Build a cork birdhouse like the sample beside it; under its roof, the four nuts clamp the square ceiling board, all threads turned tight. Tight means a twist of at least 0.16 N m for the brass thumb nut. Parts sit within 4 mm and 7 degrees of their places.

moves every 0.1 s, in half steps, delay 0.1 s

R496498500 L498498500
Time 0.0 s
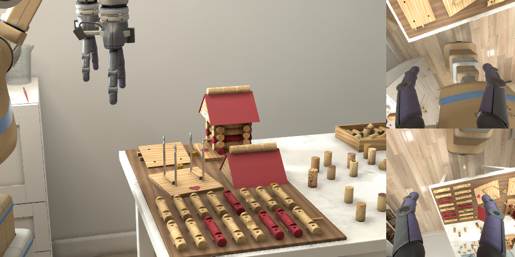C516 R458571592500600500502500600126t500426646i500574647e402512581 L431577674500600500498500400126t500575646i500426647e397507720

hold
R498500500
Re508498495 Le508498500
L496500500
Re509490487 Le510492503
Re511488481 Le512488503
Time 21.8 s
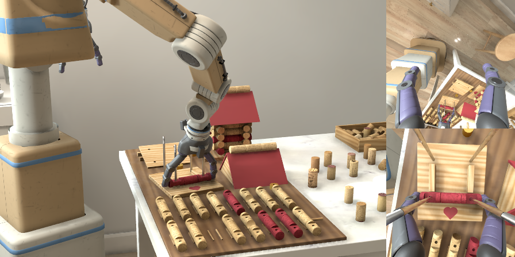C516 R496647654485593534592500540125t500429646i500570647e502545588 L410589753500600500569500573126t500575646i500426647e372492778

hold
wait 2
R500488497500498500500e506488505
R500472497500496500500i500501500
R505462494501488498500
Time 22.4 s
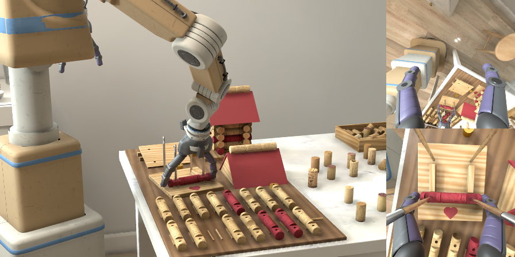C516 R496645654485593534591500541125t500428646i500570647e503543588 L410589753500600500568500573126t500575646i500426647e372491778

R511466486501474498500
R517474478501466498500
R524484475500464497500
R526492472500464497500
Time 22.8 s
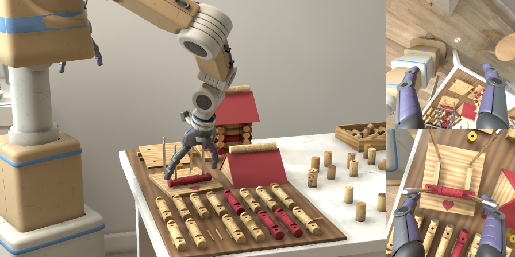C516 R499639650480593531582498558126t500428646i500572647e506538587 L410589753500600500569500573126t500575646i500426647e372492778

R524496471498464499500
R526496469498464499500
R524494471500466497500
R524494471500464497500
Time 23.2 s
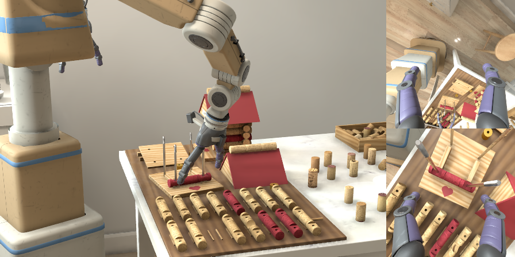C516 R504639644474593524564498577126t500428646i500572647e507535590 L410589753500600500569500573126t500575646i500426647e372492778

R524496471500464497500
R524496471498464496500
R524496471497464498500
R524496471497464498500
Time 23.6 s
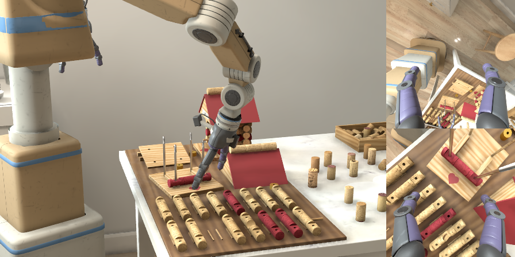C516 R510638638470594516540497591126t500428646i500572647e509533595 L410589753500600500569500573126t500575646i500426647e372492778

R523496472500466497500
R523496472500464497500
R523496470498464496500
R524494471498464496500
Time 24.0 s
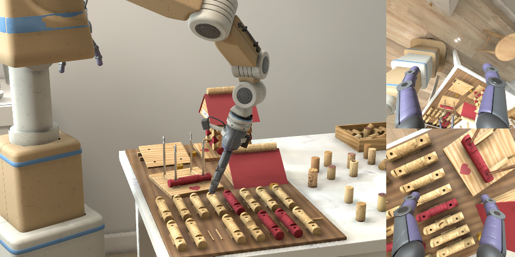C516 R516638631469595507515497599126t500428646i500572647e509531600 L410589753500600500569500573126t500575646i500426647e372492778

R524494471497466498500
R523496472497466498500
R520496473498466496500
R516500479498474496500
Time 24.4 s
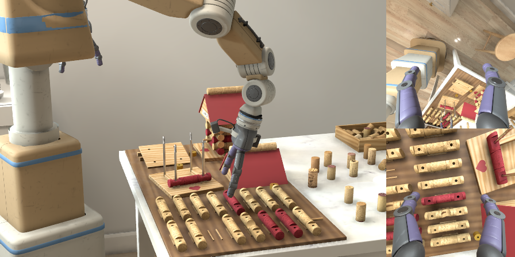C516 R521638625470595498489498599126t500428646i500572647e509531605 L410589753500600500569500573126t500575646i500426647e372492778

R508508486497482498500
R502510491498490499500
hold
R497498498
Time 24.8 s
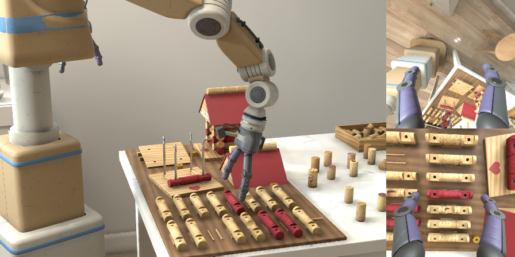C516 R523640623472596494477500597126t500428646i500572647e508532608 L410589753500600500569500573126t500575646i500426647e372492778

hold
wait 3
R495496496
hold
hold
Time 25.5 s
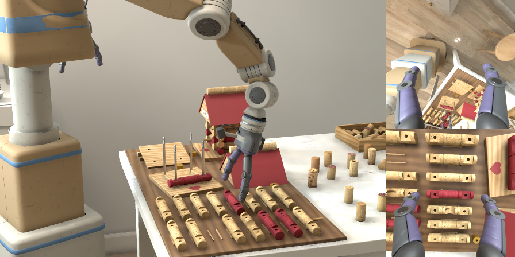C516 R523640623472596494477500597126t500428646i500572647e508532607 L410589753500600500569500573126t500575646i500426647e372492778

hold
hold
R496496499
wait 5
R498510499
R498524499
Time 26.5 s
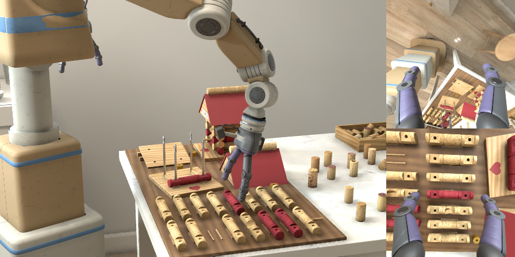C516 R523641623472596494477500597126t500428646i500572647e507533608 L410589753500600500569500573126t500575646i500426647e372492778

R498532499
R498532499
R497526498
R496520499
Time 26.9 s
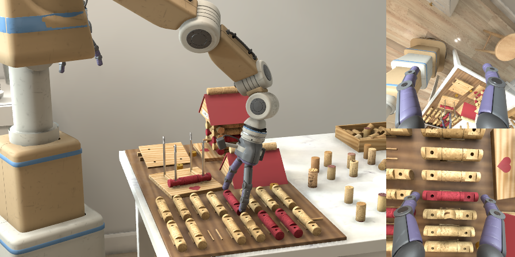C516 R524648623471596494477500597126t500428646i500572647e501542614 L410589753500600500569500573126t500575646i500426647e372492778

hold
hold
hold
Rt500505500i500496500
R497496498
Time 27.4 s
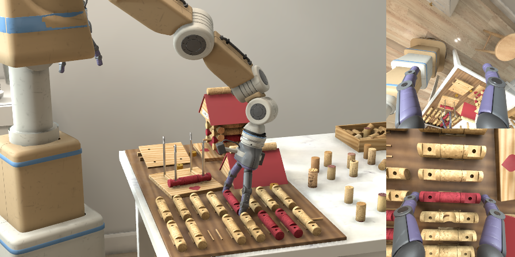C516 R524650623472596494477500597125t500429646i500571647e499545615 L410589753500600500569500573126t500575646i500426647e372492778

Ri500496500
Rt500503500i500496500
Rt500504501i500492502
Rt500518504i500471504
Rt500532503i500450500
Rt500538502i500444497
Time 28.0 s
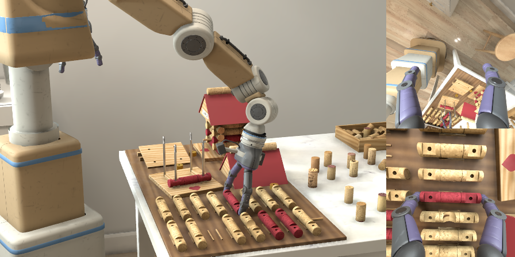C516 R524650623472596494477500597114t500434647i500565647e499545615 L410589753500600500569500573126t500575646i500426647e372492778

R495494496t500539500i500444496
R495476496t500538500
R495454496i500443495
R495422496
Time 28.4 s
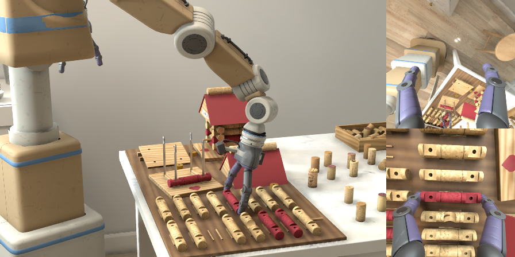C516 R524647623472596494477500597113t500436647i500565647e503539612 L410589753500600500569500573126t500575646i500426647e372492778

R494402501499502502500
R491406506499512502500
R483426512499526502500
R477444520499534502500
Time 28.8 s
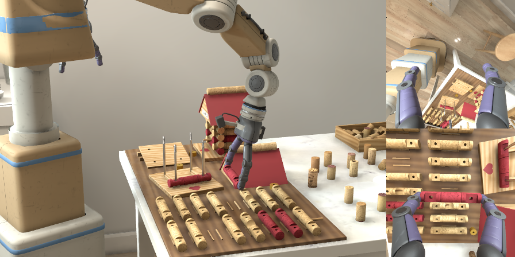C516 R523629624472596495483500599113t500436647i500565647e512524599 L410589753500600500569500573126t500575646i500426647e372492778

R473454530500536503500
R466466535502538501500
R464476541500538500500
R463480542499536502500
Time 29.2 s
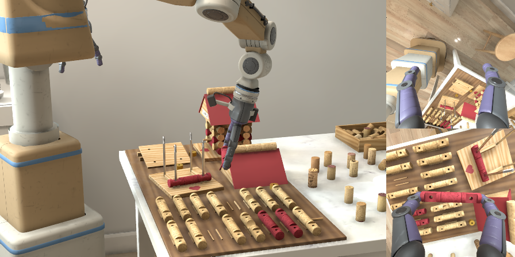C516 R517621631472596503511500599113t500436647i500565647e512522592 L410589753500600500569500573126t500575646i500426647e372492778

R462482544502536501500
R462482544502536501500
R462484544502536501500
R462484544500538500500
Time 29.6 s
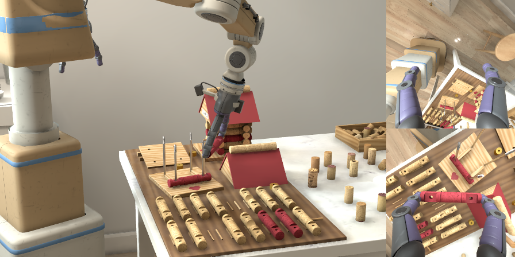C516 R510617641473596510537500593113t500436647i500565647e512523590 L410589753500600500569500573126t500575646i500426647e372492778

R462484544500538500500
R462482544502536501500
R462482544502536501500
R462484544500536500500
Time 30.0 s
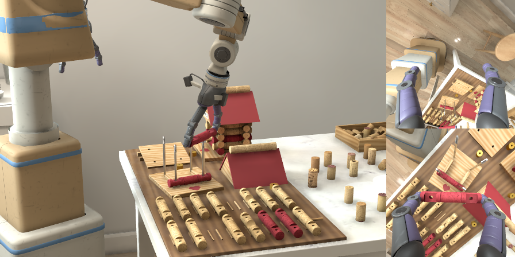C516 R502614651477596517561500579113t500436647i500565647e511526591 L410589753500600500569500573126t500575646i500426647e372492778

R462484544500536500500
R464482545502538501500
R464484545502538501500
R464492541500534500500
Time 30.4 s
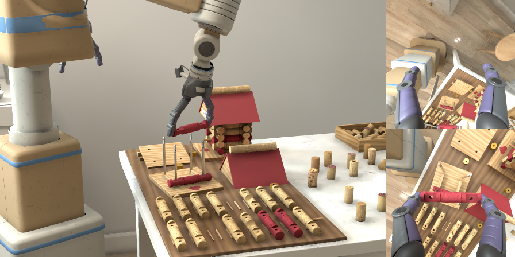C516 R495611661482596523580500560113t500436647i500565647e510528595 L410589753500600500569500573126t500575646i500426647e372492778

R468500536501532498500
R478512523501524498500
R488518509500512500500
R494512501500506500500
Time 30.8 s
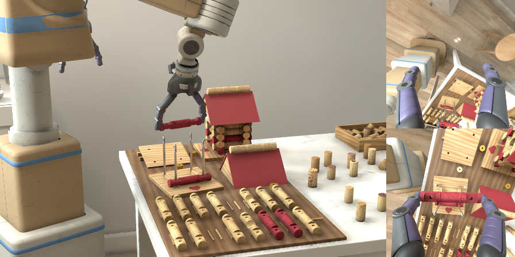C516 R489613668488596526590500543113t500436647i500565647e509532599 L410589753500600500569500573126t500575646i500426647e372492778

R498504499
hold
hold
hold
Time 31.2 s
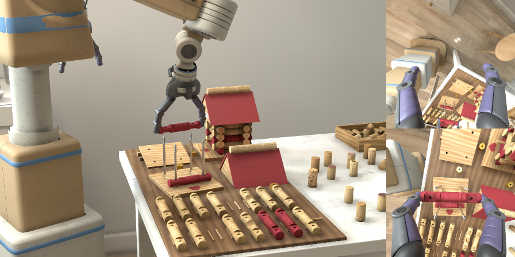C516 R489614668488596526591500541113t500436647i500565647e509533600 L410589753500600500569500573126t500575646i500426647e372492778

hold
hold
R501498498
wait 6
R494504508
R488510516
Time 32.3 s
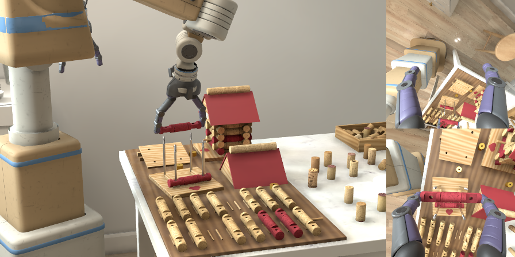C516 R489614669488596526591500541113t500436647i500565647e508533600 L410589753500600500569500573126t500575646i500426647e372492778

R488514516500502500500
R493514510
R496512502
R497510500
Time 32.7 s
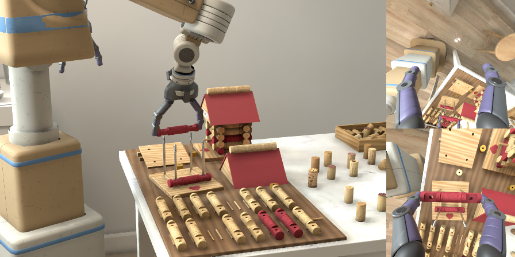C516 R488618672488596526592500540113t500436647i500565647e507535603 L410589753500600500569500573126t500575646i500426647e372492778

R498510499
R500508497
R500504497
hold
